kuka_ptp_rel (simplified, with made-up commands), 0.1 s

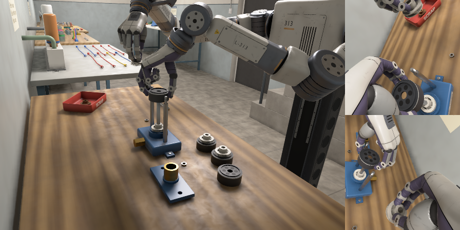R joints 76 38 -48 79 77 -83 -9, 659 -212 994, 0 0 -100, 74 67 0, 11, tips 15 33 124, 24 59 125, 5 60 124, -10 43 56, -22 42 51. L joints 72 4 -48 62 58 -78 -10, 674 -51 924, 0 1 -100, -59 81 1, 51, tips 15 -12 124, 24 -78 125, 6 -78 125, -10 -42 56, -22 -42 51. Torso joints 592. Base. Camera 1021 541 1136, -51 -77 -38, -84 55 3

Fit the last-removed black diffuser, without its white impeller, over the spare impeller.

R: GRIP(0.0)
L: GRIP(36.4)
